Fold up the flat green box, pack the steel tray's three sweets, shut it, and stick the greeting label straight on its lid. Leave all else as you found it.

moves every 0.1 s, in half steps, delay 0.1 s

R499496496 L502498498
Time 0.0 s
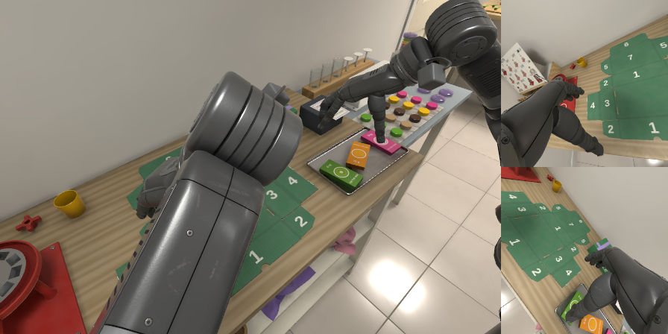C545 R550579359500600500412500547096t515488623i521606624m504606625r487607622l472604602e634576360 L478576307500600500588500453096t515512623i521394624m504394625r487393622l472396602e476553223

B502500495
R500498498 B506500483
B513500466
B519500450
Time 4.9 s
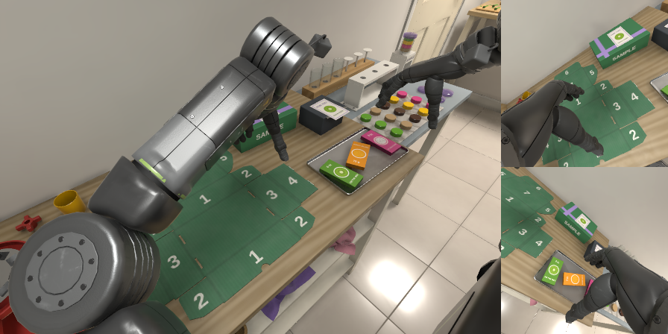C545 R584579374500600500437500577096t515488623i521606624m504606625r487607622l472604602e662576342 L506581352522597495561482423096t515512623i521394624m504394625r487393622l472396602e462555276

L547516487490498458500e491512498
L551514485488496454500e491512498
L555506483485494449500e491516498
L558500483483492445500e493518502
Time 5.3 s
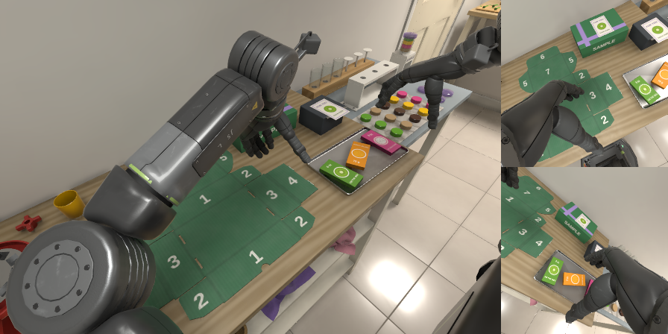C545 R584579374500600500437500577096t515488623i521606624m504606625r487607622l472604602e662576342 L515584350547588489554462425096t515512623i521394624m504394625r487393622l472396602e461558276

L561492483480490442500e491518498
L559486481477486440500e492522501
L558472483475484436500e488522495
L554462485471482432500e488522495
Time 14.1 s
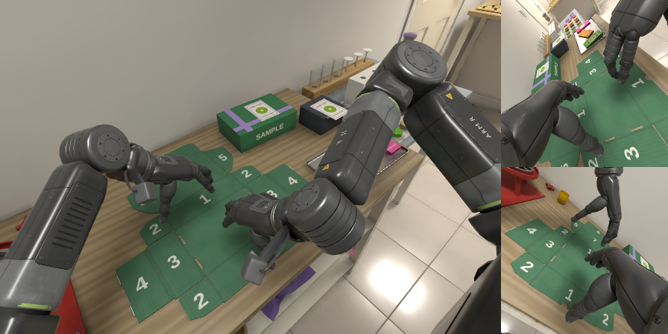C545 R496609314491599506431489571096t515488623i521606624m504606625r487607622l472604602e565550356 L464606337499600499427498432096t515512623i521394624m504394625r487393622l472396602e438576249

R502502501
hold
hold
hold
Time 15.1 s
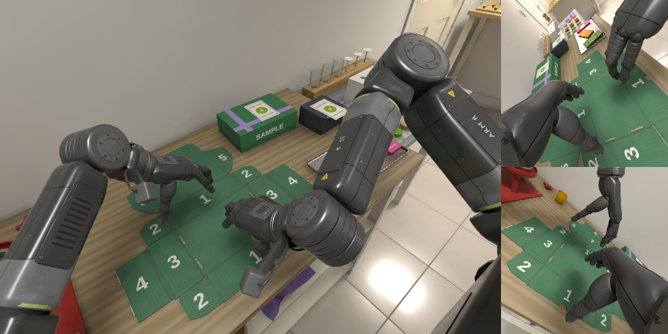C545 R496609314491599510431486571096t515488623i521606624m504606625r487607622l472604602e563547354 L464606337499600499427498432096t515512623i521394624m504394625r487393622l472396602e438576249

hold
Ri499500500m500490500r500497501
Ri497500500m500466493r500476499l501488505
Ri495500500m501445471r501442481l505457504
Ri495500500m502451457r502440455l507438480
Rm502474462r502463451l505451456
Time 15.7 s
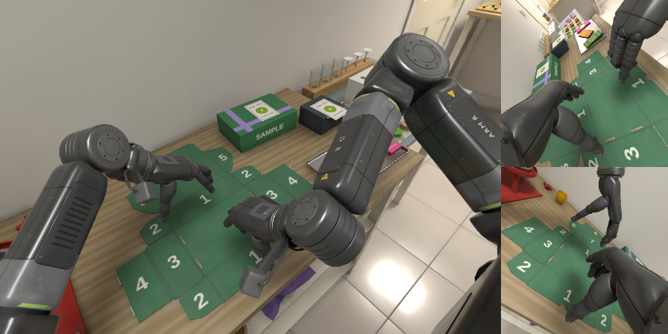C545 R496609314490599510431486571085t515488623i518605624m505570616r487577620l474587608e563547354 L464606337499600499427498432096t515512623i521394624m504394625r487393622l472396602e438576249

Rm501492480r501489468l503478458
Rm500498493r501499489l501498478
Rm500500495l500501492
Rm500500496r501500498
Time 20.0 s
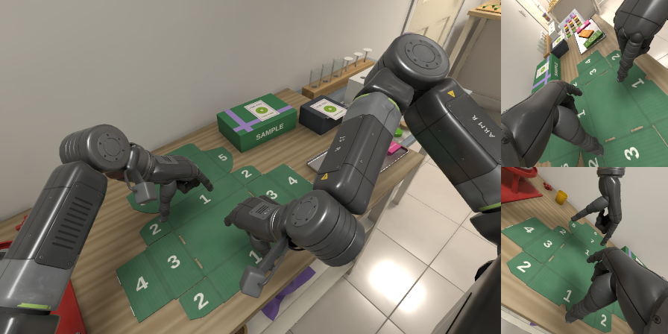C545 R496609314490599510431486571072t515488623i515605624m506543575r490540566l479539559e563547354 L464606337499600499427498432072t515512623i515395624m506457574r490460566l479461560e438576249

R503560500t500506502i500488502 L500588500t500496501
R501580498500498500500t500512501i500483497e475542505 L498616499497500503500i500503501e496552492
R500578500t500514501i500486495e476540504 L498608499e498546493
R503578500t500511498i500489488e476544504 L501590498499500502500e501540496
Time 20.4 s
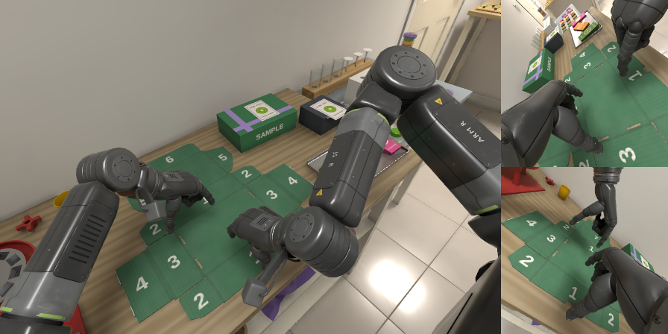C545 R496620314491599510431486571060t515494625i515593625m506543575r490540566l479539559e560552354 L463620337498600498427497432068t515509624i515397625m506457574r490460566l479461560e437583248

R504572498t500509493i501490486e477546502 L504572498e503538500
R504544498t500511486i500496493 L503546500e503522500
Rt500510484i500497494 L503534500
Rt500506495i500498499m500500499 L503522500
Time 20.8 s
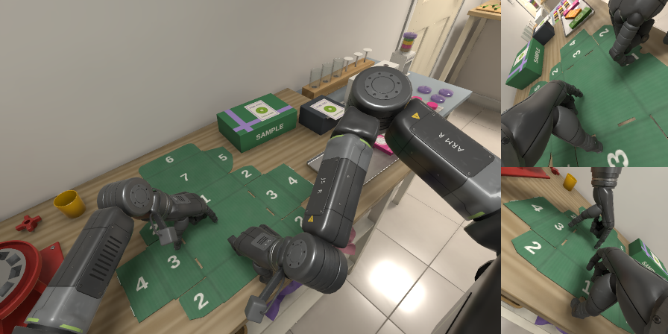C545 R496633314490599510431486571039t516507621i516579611m506543575r490540566l479539559e556560355 L463635336497600497427496432066t515508624i515398625m506457574r490460566l479461560e437590247

R501498498t500508502i502489495m500500497r500500498l500501498 L503522500
Rt500501497i500500499m501500500r499500500l500501500 L501520498
Rm500500501l500500501
Rt500498495r500500501
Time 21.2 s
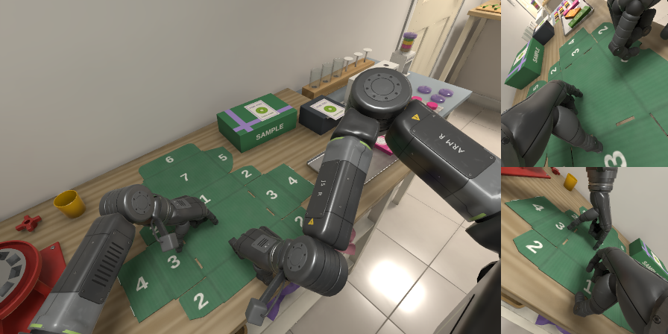C545 R496634313490599510431486571024t516519612i517572607m506543573r490540565l478539558e556561354 L463638336499600499427499432066t515508624i515398625m506457574r490460566l479461560e438592246

L503516500
hold
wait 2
R501498506
hold
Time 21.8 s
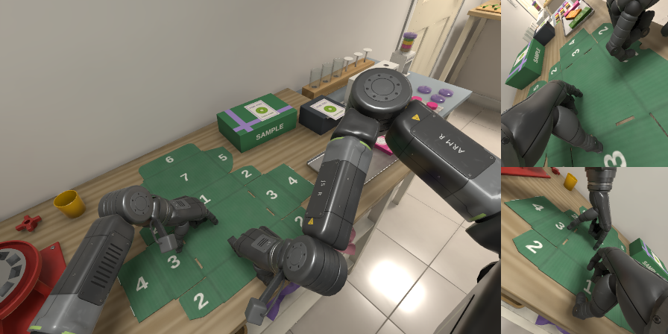C545 R496634314490599510431486571029t516517607i516577608m506543574r490540566l478539560e556561355 L463638337499600500427499432067t515509624i515398625m506457574r490460566l479461560e437592246

hold
R502498501
hold
Li501500500
R502510501 L503524500
R500534503 L503536500t500499499i501501500
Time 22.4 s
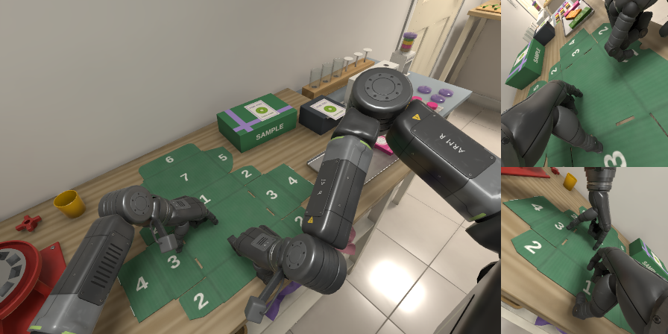C545 R496634314490599510431486571029t516517607i516578608m506543574r490540566l478539560e556561355 L463638337499600500427499432067t515509624i515398625m506457574r490460566l479461560e437592246

R499546504 L503542500t500498499i501502500
R496538507 L503542500t500496500i501503500
R494520511 Lt500493502i500504501
R492508516 Li500506502
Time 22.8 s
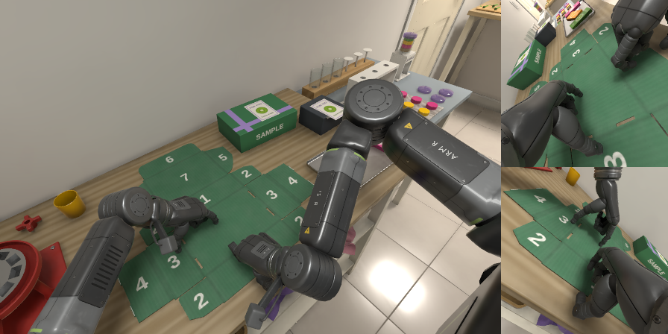C545 R495641314490599510431486571029t516517607i516578608m506543574r490540566l478539560e554566355 L463638337500600501427501432068t515511622i515398624m506457574r490460566l479461560e438593246

R488500521 Li500508502
R483500527e507494504 Li501509503
R481500526e504492501 Lt500493501i501511502
Li501512502
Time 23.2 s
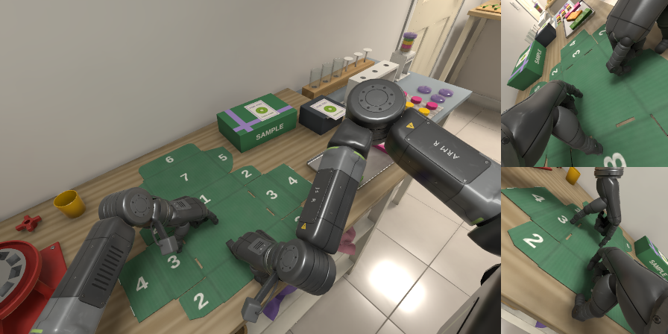C545 R494641317491599510430487570032t516513608i516578608m506543574r490540566l478539560e555566356 L464638337500600502427501432068t514511623i514400625m506457574r490460566l479461560e438593246

R488500518498502499500t499504499 Li503512503
R489494517494502495500t499506498 L501542496i504513503
R488484518488502490500 Lt503495501
R485474521483502486500t499508497 Lt504495501
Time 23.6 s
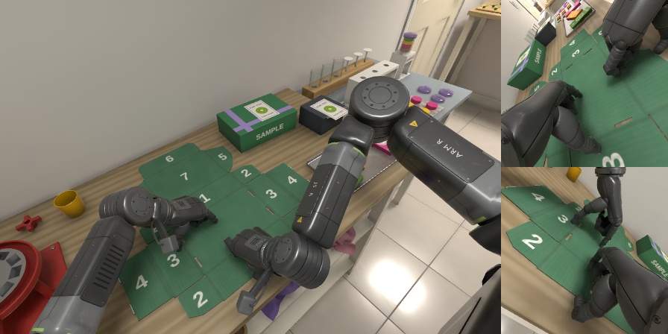C545 R493641318494600506430491571034t516512609i516578608m506543574r490540566l478539560e556565356 L463638337499600502427500431067t513509623i513399625m506457574r490460566l479461560e438593247

R480468528481502482500t499509495 Li504514503
R476466532478500479500 Li505513503
R472466537475500477500t499510494 Lt505495501
R467470540475502477500t498511493 Lt506496501
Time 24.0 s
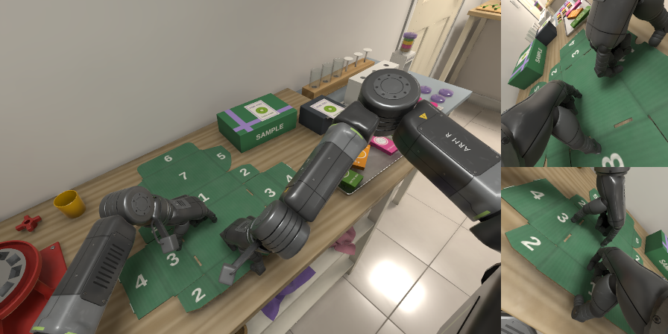C545 R492636320508599492430512570033t517512610i516578608m506543574r490540566l478539560e560563358 L463638338499600502428500431066t512509623i512399625m506457574r490460566l479461560e438593247

R480468533485496487500t498511492e515486504 Lt507496501i507513503
R511460515503488505500t498512492
R537466502516482516500t498510492 Lt508496501i508513503
R549488488516480518500t499499500
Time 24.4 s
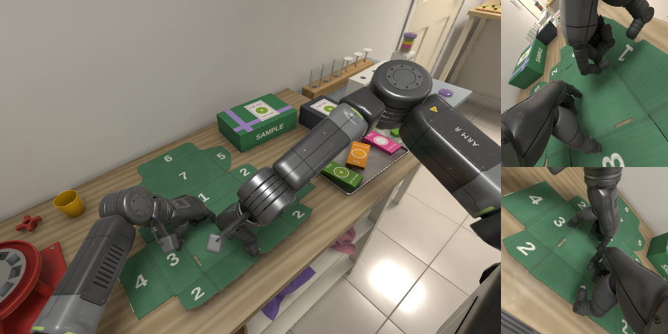C545 R492628323514598487427519566022t516524603i516578608m506543574r490540566l478539560e564560359 L463638338499600502428500431067t514509623i514399625m506457574r490460566l479461560e438593247

R549506488513480519500t500493503 Lt506496501i506513503
R546516488510482516500t501492504
R542518493511482515500t501494502 Li506513503
R536518501510482516500
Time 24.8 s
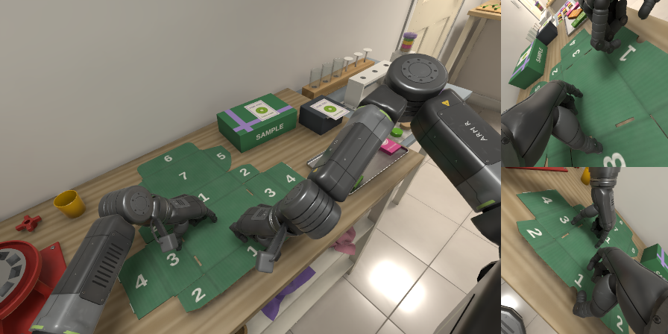C545 R501629321502600498418503557027t516518606i516578608m506543574r490540566l478539560e573558363 L463638338499600502428501431067t515509623i515399625m506457574r490460566l479461560e437593247

R532518508510482516500
R531518510509480518500
R525516508507484514500e540518515
R515508504 Le503508505
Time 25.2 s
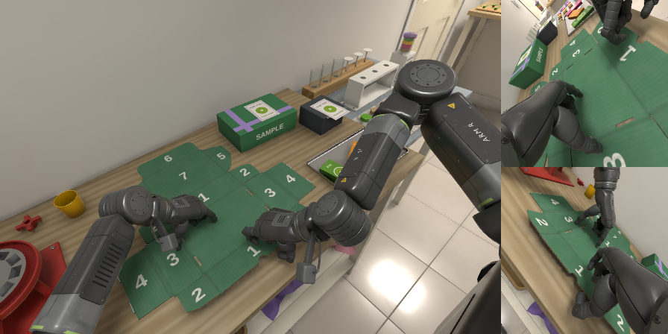C545 R507633322490599504411489545029t516517607i516578608m506543574r490540566l478539560e581563366 L463638338499600502428501431067t515510623i515399625m506457574r490460566l479461560e438593246

Li507513503
hold
Lt506495501
hold
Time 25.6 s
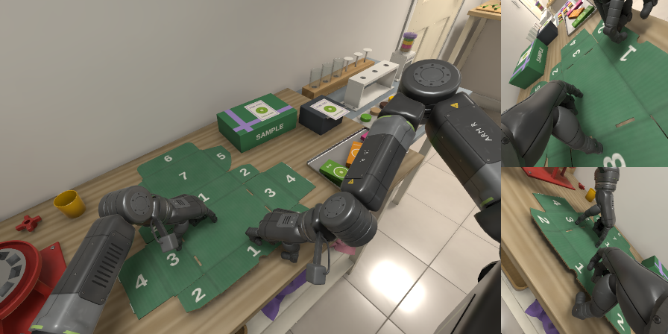C545 R508634322489599505411488543029t516517607i516578608m506543574r490540566l478539560e584563367 L463638338499600502428501431067t515510623i515399625m506457574r490460566l479461560e438592246

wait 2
R497500500
hold
R500500500
hold
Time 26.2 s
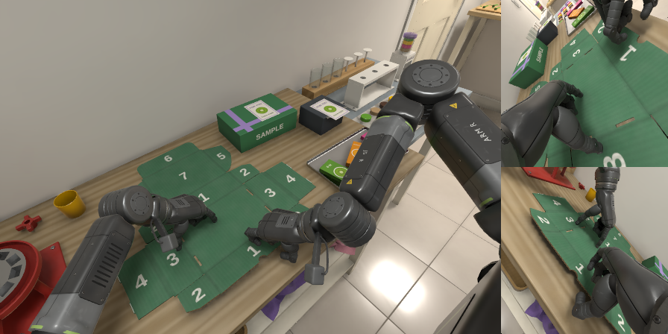C545 R507634322489599505411488543029t516517607i516578608m506543574r490540566l478539560e584563367 L463638338499600502428501431067t515509623i515399625m506457574r490460566l479461560e438592246

Lt505496501
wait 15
Lt504495500
hold
Lt504495501
hold
Lt504495501
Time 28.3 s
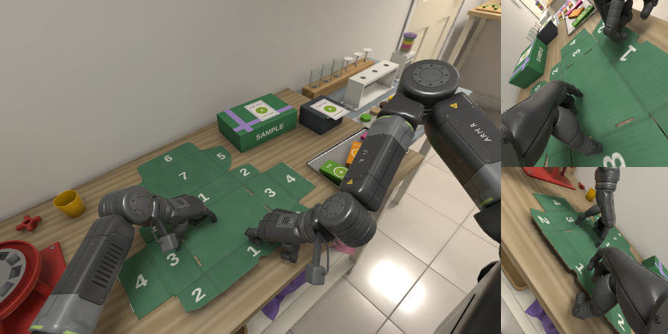C545 R507634322489599505411488543029t516517607i516578608m506543574r490540566l478539560e584563367 L463638338499600502428501430067t515509623i515399625m506457574r490460566l479461560e438592246

hold
R502502504500496503500
R503510513504490508500
R505516519507486514500
R507518524507486516500
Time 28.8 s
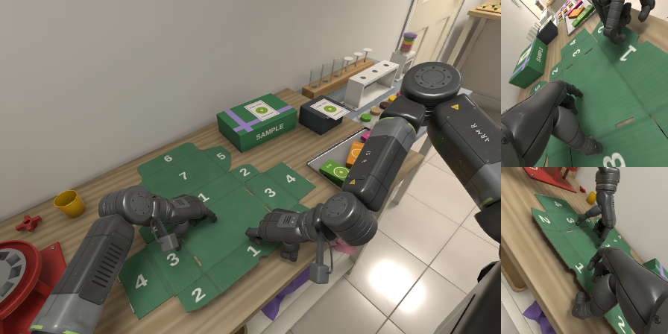C545 R507635323486599506410485540029t516517607i516578608m506543574r490540566l478539560e586565368 L463638338499600502428500430067t515509623i515399625m506457574r490460566l479461560e438592246

R503516528506482518500
R495514537507476524500
R488506542506472521500
R488494534502468507500t499500500
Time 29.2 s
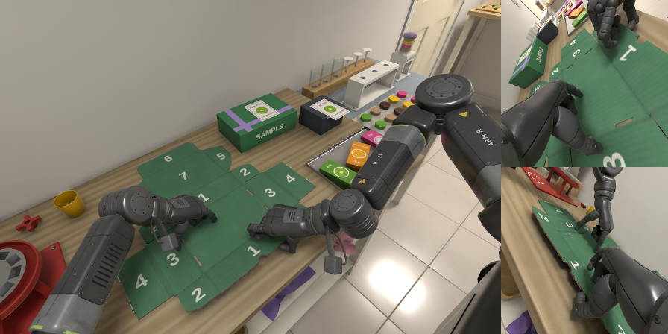C545 R507638329473596508408472527029t517516607i516578608m506543574r490540566l478539560e598572370 L463638338499600502428500430067t515509623i515399625m506457574r490460566l479461560e437592246

R485474524498474493500
R481460526497492487500e489420488
R475458534497508485500
R470464543497514485500t496501499
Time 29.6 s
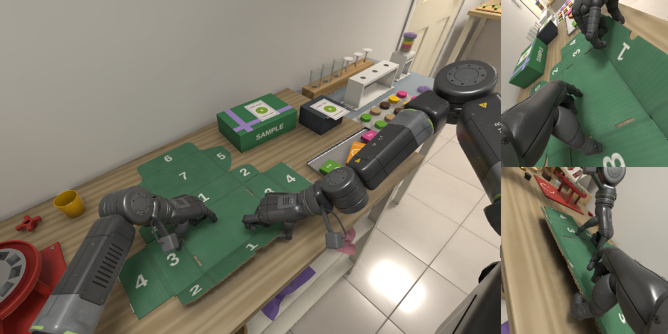C545 R505634334472596503405472512030t518515607i516578608m506543574r490540566l478539560e603565369 L463638338499600502428500430067t515509623i515399625m506457574r490460566l479461560e437592246

R466470547497514485500t496502499
R464478550497514485500
R462488552499514486500t496502499e462468487
R462498552499514492500t495503498e467496496
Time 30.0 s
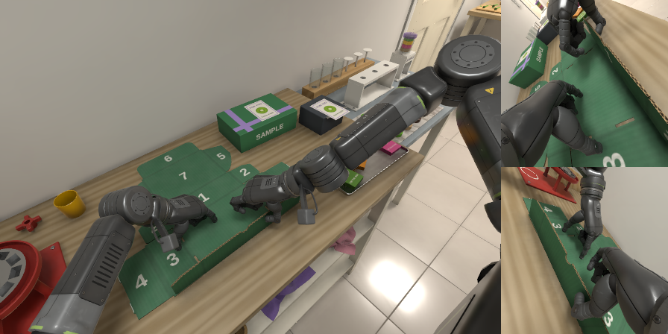C545 R498629343484599503404484523030t518515608i516578608m506543574r490540566l478539560e596553365 L463638338499600502428500430067t515509623i515399625m506457574r490460566l479461560e437592246

R464508550500512497500
R469518544498510499500
R474526535
R480524525
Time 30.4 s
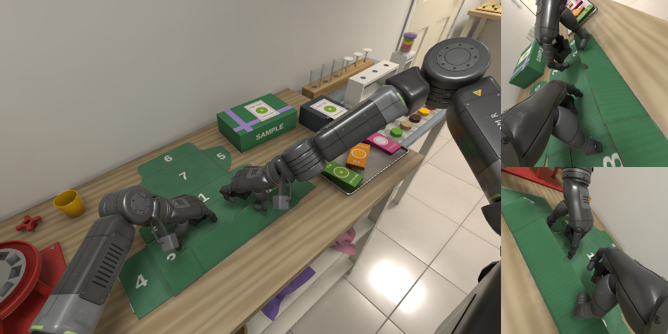C545 R491631352487599504406486530029t515517606i516578608m506543574r490540566l478539560e590553365 L463638338499600502428500430067t515509623i515399625m506457574r490460566l479461560e437592246

R485524521
R486528520t498503499
R486528520
R495504506 L495504506498500499500
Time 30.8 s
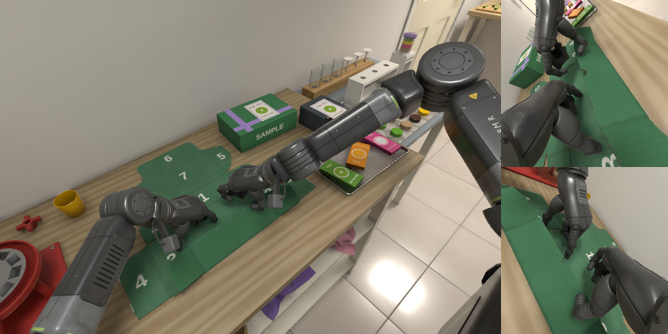C545 R490632354487599504406486531030t516515607i516578608m506543574r490540566l478539560e588555365 L463638338498600502428500430066t513509623i514399625m506457574r490460566l479461560e438592246

R496504505500500500500
L495506503
Li500507501
Rt499500500 Lt499499500
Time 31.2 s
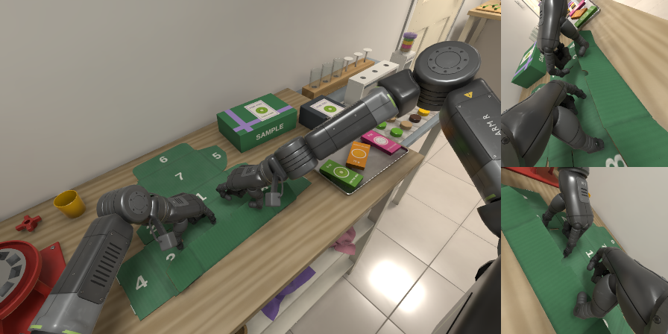C545 R489632355487599503406487531028t514518606i516578608m506543574r490540566l478539560e588555365 L462638339500600503429502430060t519506623i521406627m506457574r490460566l479461560e437593246

Li499506501
Rt500499500 Lt499500501i499506501
Lt498502501i499506501
Lt497503501i498506501
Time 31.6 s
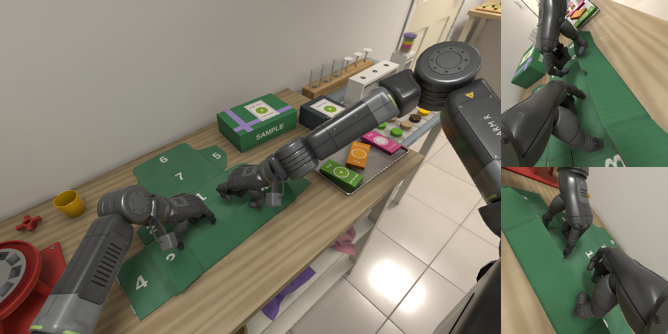C545 R489632355487599504406486530028t515517606i516578608m506543574r490540566l478539560e588555365 L463638339500600503429502430059t518505624i519406627m506457574r490460566l479461560e437593246

Rt500499500 Lt497504500i500505501
Li499505501
R504502493500498500500t499493506i499505506 L497514497t498502499i499504500
R512494482500494500500t499486514i499511514 L498522496
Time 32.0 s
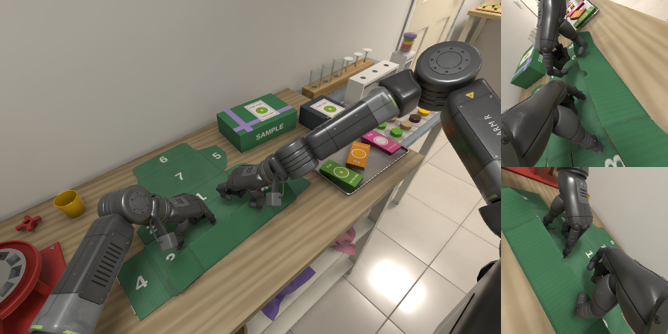C545 R489632355487599504406486530028t515517606i516578608m506543574r490540566l478539560e588555365 L463638339500600503428502430062t515509624i518407627m506457574r490460566l479461560e438593246

R523490469502490501500t499482518i500511516 L498532496497500503500i498503500
R531488463502488501500t498487512 L498540496i498502500
R535474470500494497500t499498505i500503504e529472493 L497544497i497502500
R537448489498508493500t502502501e531448481 Lt500499500i497502500
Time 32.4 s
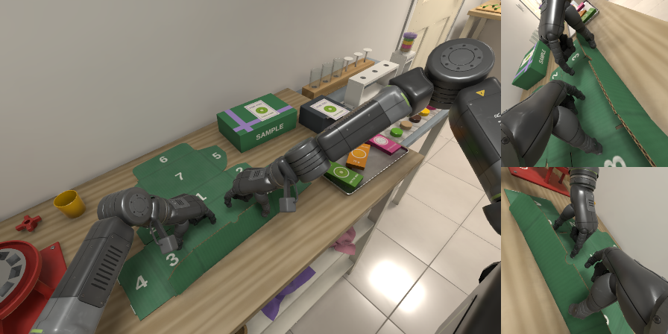C545 R494629348486599504404486524054t514499624i515591625m506543574r490540566l478539560e592554365 L463638339501600505428504430064t514510623i517407627m506457574r490460566l479461560e438593246

R550440505496512492500t503504500e552450481 Lt501498500
R576462508496502492500t501502499e588488494 Lt501496501i497501500
R596488509498490490500t499500499e608518501 Lt502495501
R602498509498486490500e618540501 Lt502495501
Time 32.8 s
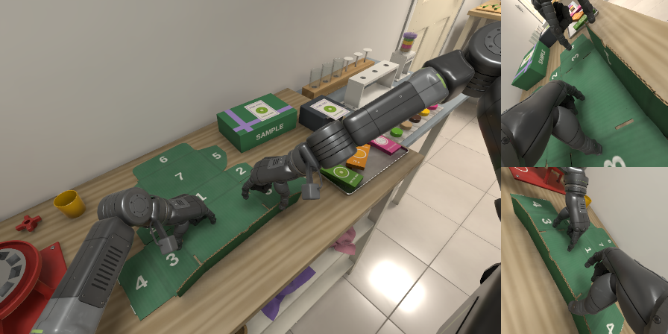C545 R505620348490599503405490528050t516503625i515592625m506543574r490540566l478539560e603547363 L463638339501600504428504431064t513511623i516407627m506457574r490460566l479461560e438594246

R602498509498486490500e617548493 Lt503494501i497501500
R601498506496484492500t500499500e619558484
R597502508496484492500e611556475
R590512510498486490500 L496544499
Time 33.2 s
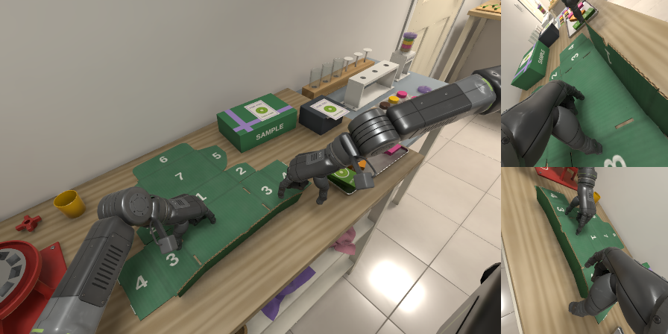C545 R529619349496600501402496517051t515502624i515592625m506543574r490540566l478539560e627556362 L463638339500600504428503431064t514510623i515406627m506457574r490460566l479461560e438594246

R566532511499490492500 Li498502500
R530556511e531546494 Li499502500
R501574514 Lt503495501
R489580517498500499500 Li500502500
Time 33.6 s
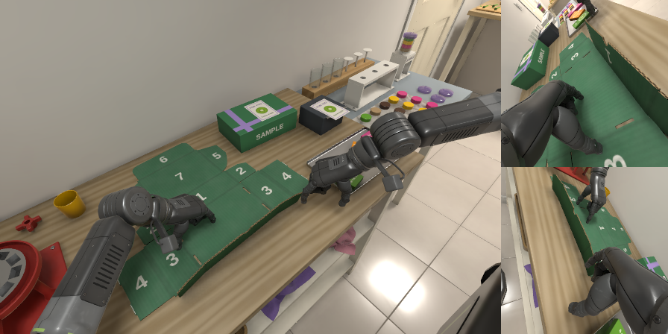C545 R541627350499600500401499511052t515501624i515592625m506543574r490540566l478539560e641566357 L463638339499600504428502431064t514510623i514405626m506457574r490460566l479461560e438594246

R489562514
R492532506 L497544497
R495508503 Li500503501
hold
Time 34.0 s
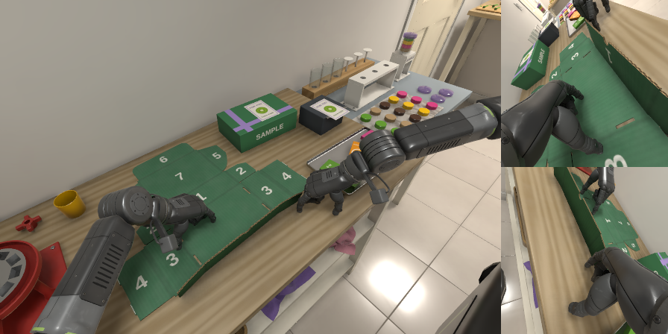C545 R539637352500600500401500511052t515501624i515592625m506543574r490540566l478539560e639570360 L463638339499600504428502431065t515510623i514404626m506457574r490460566l479461560e438594246

Li500504501
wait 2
R496502505 Lt501494501
R495502506
Li501503500
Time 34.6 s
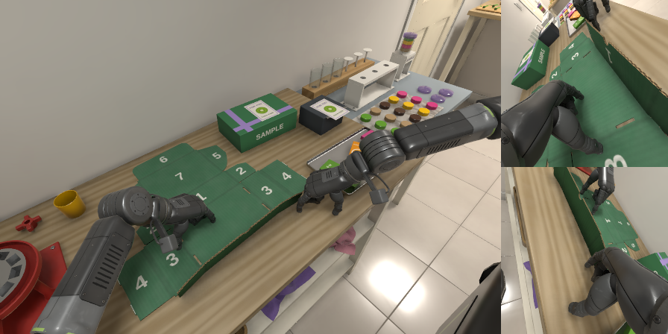C545 R539637352500600500401500511052t515501624i515592625m506543574r490540566l478539560e639570360 L463638339499600504428502431065t515510623i515405626m506457574r490460566l479461560e438594246

hold
Li501503501
Li501504501
Li501505501
